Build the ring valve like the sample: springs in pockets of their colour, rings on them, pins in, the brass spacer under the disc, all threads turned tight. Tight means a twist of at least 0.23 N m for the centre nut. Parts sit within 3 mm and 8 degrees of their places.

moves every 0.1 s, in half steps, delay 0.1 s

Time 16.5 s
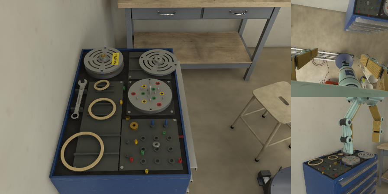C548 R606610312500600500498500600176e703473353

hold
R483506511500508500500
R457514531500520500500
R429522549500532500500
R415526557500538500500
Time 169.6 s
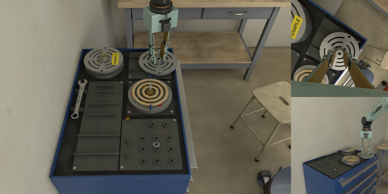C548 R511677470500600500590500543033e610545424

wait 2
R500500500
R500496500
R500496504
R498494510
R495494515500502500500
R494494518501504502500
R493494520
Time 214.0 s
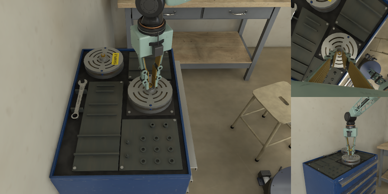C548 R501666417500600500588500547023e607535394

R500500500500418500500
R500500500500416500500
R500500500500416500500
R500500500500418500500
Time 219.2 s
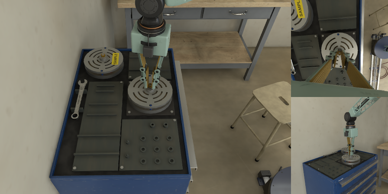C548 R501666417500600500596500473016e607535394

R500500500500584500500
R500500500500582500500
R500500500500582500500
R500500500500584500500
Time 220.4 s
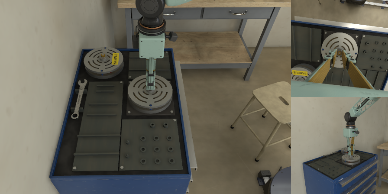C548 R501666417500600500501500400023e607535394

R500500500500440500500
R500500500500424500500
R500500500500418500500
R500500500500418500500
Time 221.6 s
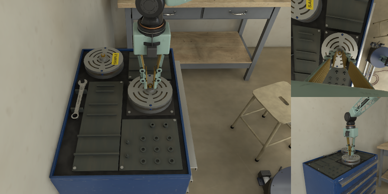C548 R501666417500600500599500511023e607535394

R500500500500416500500
R500500500500418500500
R500500500500418500500
R500500500500416500500
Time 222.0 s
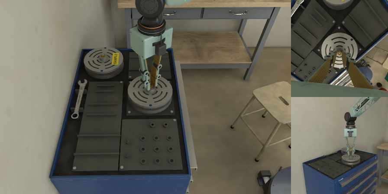C548 R501666417500600500575500566023e607535394

R500500500500416500500
R500500500500416500500
R500500500500418500500
R500500500500418500500
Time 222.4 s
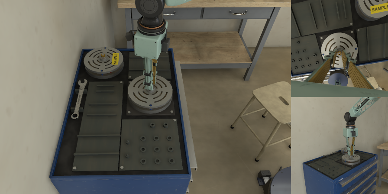C548 R501666417500600500523500597023e607535394

R500500500500416500500
R500500500500416500500
R500500500501418502500
R500500500501418502500
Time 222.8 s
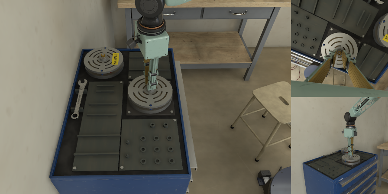C548 R501666417500600500463500593023e607535394

R500500500500416500500
R500500500500416500500
R500502500500416500500
R502500499500416500500
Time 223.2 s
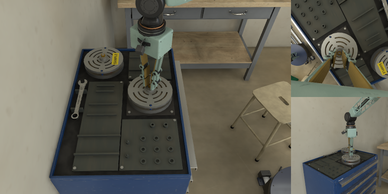C548 R501666417500600500416500555023e607535394

R500500500502418499500
R500500500500418500500
R500498500500416500500
R501500502500418500500
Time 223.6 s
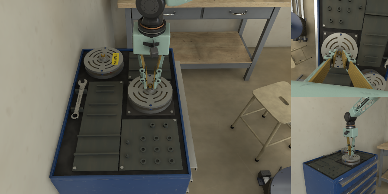C548 R501666417500600500400500497023e607535394

R500500500500424500500
R500500500500442500485
R500502500500470500500
R500500500
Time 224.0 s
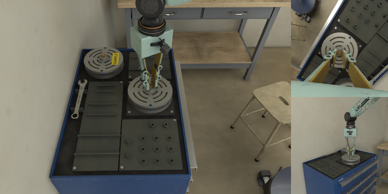C548 R501666417500600500413500450023e607535394

hold
hold
hold
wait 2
R500500500500530500500
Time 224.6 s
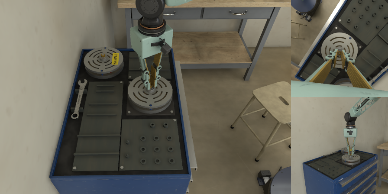C548 R501666417500600500414500449016e607535394

R500500500500558500500
R500500500500576500500
R500500500500580500500
R500500500500582500500
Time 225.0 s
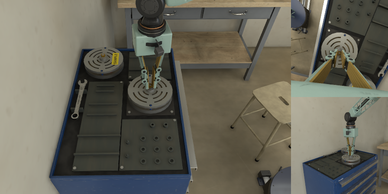C548 R501666417500600500401500489016e607535394

R500500500500584500500
R500500500500584500500
R500500500500584500500
R500500500500582500500
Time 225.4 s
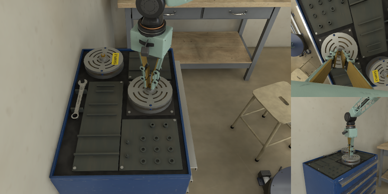C548 R501667417500600500412500548016e607535394

R500500500500582500500
R500500500500584500500
R500500500500584500500
R500500500500584500500
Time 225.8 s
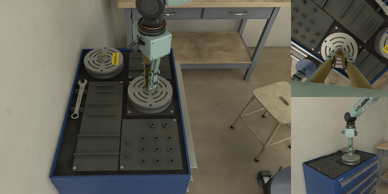C548 R501667417500600500456500590016e607535394

R500500500500584500500
R500500500500582500500
R500500500500582500500
R500500500500584500500
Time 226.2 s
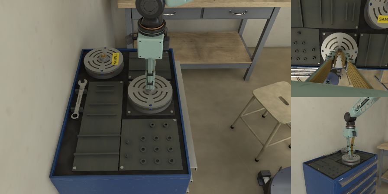C548 R501667417500600500516500599016e607535394

R500500500500584500500
R500500500500582500500
R500500500500584500500
R500500500500584500500
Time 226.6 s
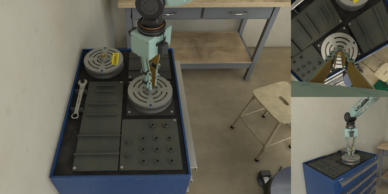C548 R501667417500600500570500572016e607535394

R500500500500584500500
R500500500500582500500
R500500500500582500500
R500500500500584500500
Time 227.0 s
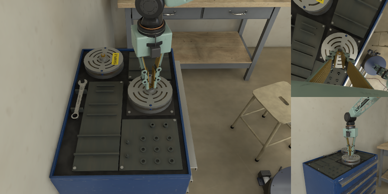C548 R501667417500600500598500519016e607535394

R500500500500584500500
R500500500500584500500
R500500500500582500500
R500500500500584500500
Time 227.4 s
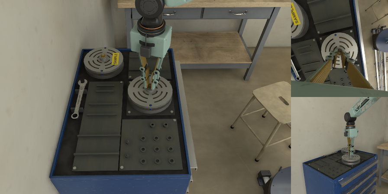C548 R501667417501600500591499458016e607535394

R500500500501584502500
R500500500500584500500
R500500500500582500500
R500500500500580500500
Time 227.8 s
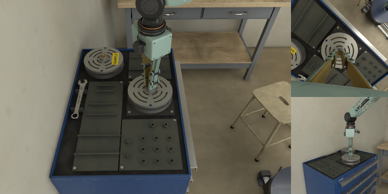C548 R501667417500600500550500414016e607535394

R500500500500576500500
R500500500500564500510
R500500500500536500507
R500500500500512500500
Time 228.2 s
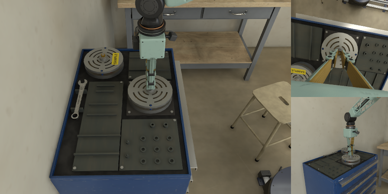C548 R501667417500600500502500400016e607535394

hold
hold
hold
R500500500500490500500
R500500500500466500500
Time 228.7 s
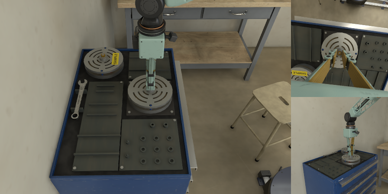C548 R501667417500600500500500400023e607535394

R500500500500440500500
R500500500500424500500
R500500500500418500500
R500500500500418500500
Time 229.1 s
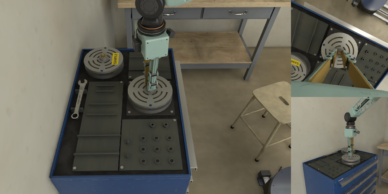C548 R501667417500600500537500407023e607535394

R500500500500418500500
R500500500500416500500
R500500500500416500500
R500500500500416500500
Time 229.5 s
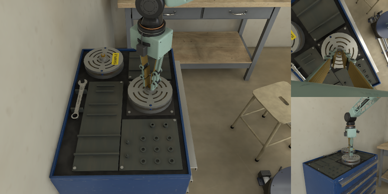C548 R501667417500600500584500445023e607535394

R500500500500416500500
R500500500500418500500
R500500500500418500500
R500500500500416500500
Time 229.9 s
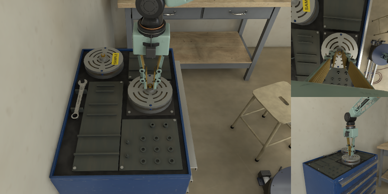C548 R501667417500600500600500503023e607535394

R500500500500416500500
R500500500500416500500
R500500500500418500500
R500500500500418500500
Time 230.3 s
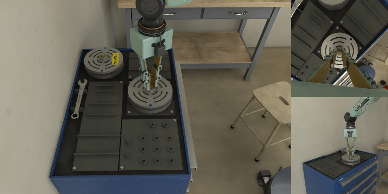C548 R501667417500600500579500561023e607535394

R500500500500416500500
R500500500500416500500
R500500500500418500500
R500500500500418500500
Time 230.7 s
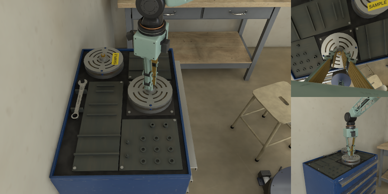C548 R501667417500600500530500595023e607535394

R500500500502416499500
R500500500502416499500
R500500500500418500500
R500500500500418500500
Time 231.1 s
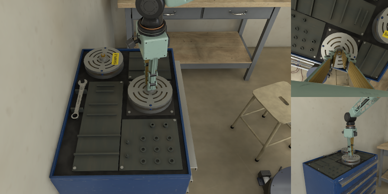C548 R501667417500600500470500595023e607535394

R500500500500416500500
R500500500500416500500
R500500500500416500500
R500500500500418500500
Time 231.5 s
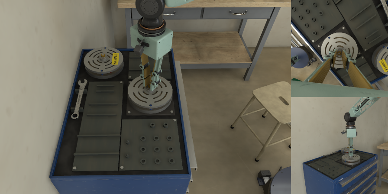C548 R501667417500600500421500561023e607535394

R500500500500418500500
R500500500500416500500
R500500500500416500500
R500500500500420500500
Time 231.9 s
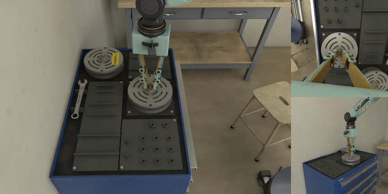C548 R501667417500600500400500504023e607535394

R500500500500424500500
R500500500500440500485
R500500500500470500500
hold
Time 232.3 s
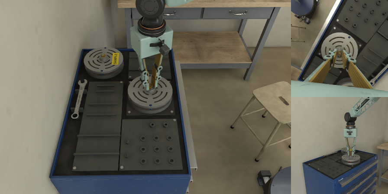C548 R501667417500600500412500452023e607535394

hold
hold
hold
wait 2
R500500500500528500500
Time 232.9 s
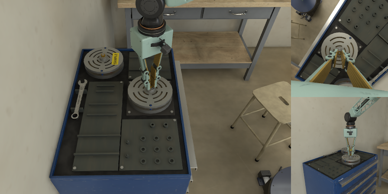C548 R501667417500600500414500450016e607535394

R500500500500558500500
R500500500500576500500
R500500500500580500500
R500500500500582500500
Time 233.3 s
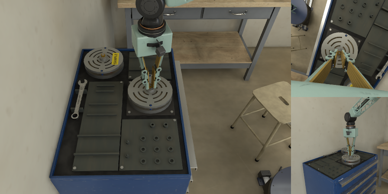C548 R501667417500600500402500482016e607535394

R500500500500584500500
R500500500500584500500
R500500500500582500500
R500500500500582500500
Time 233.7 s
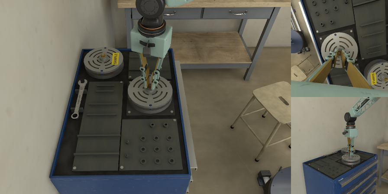C548 R501667417500600500409500542016e607535394

R500500500500584500500
R500500500500584500500
R500500500500584500500
R500500500500584500500
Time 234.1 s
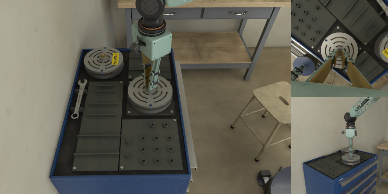C548 R501667417500600500449500586016e607535394

R500500500500584500500
R500500500500582500500
R500500500500582500500
R500500500500584500500
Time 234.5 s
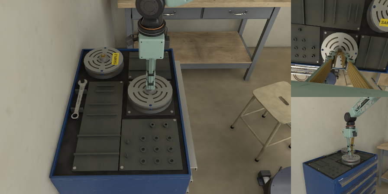C548 R501667417500600500508500600016e607535394

R500500500500584500500
R500500500500584500500
R500500500500582500500
R500500500500582500500
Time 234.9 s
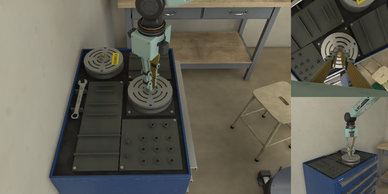C548 R501667417500600500564500577016e607535394

R500500500500584500500
R500500500500584500500
R500500500500582500500
R501500502500582500500
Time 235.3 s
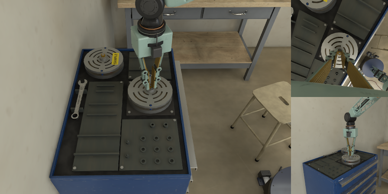C548 R501667417500600500597500526016e607535394

R501500502500584500500
R500500500500584500500
R500500500500584500500
R500500500500584500500
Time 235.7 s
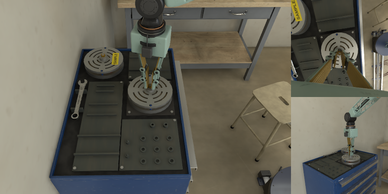C548 R501667417500600500594500466016e607535394

R501500502500584500500
R501500502500582500500
R500500500500582500500
R500500500500582500500
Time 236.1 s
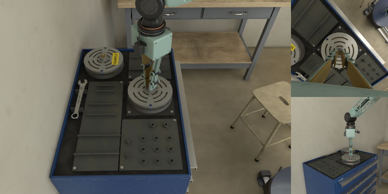C548 R501667417500600500557500418016e607535394

R500500500500578500500
R500500500500564500510
R500500500500536500507
hold
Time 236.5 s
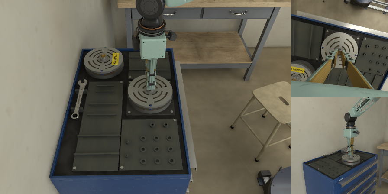C548 R501667417500600500506500400016e607535394

hold
R500500500500490500500
R500500500500464500500
R500500500500440500500
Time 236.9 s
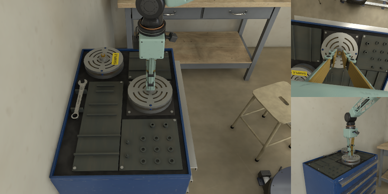C548 R501667417500600500503500400024e607535394

R500500500500424500500
R500500500500418500500
R500500500500416500500
R500500500500416500500
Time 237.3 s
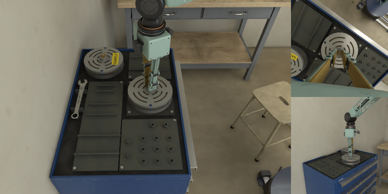C548 R501667417500600500551500414023e607535394

R500500500500418500500
R500500500500418500500
R500500500500416500500
R500500500500416500500
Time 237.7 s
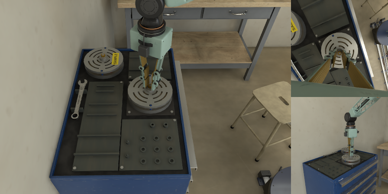C548 R501667417500600500591500459023e607535394

R500500500500416500500
R500500500500418500500
R500500500500418500500
R500500500500416500500
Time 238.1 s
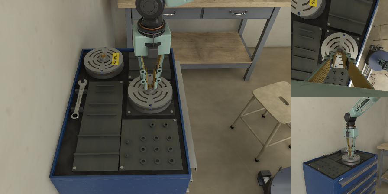C548 R501667417500600500598500519023e607535394

R500500500500416500500
R500500500500416500500
R500500500500416500500
R500500500500418500500
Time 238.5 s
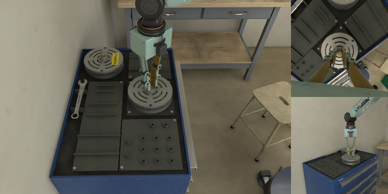C548 R501667417500600500569500572023e607535394

R500500500500418500500
R500500500500416500500
R500500500500416500500
R500500500500418500500
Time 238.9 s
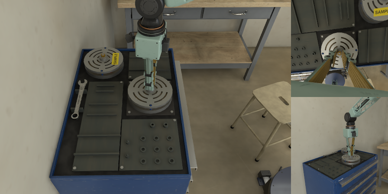C548 R501667417500600500515500599023e607535394

R500500500500418500500
R500500500500416500500
R500500500501416502500
R500500500501416502500
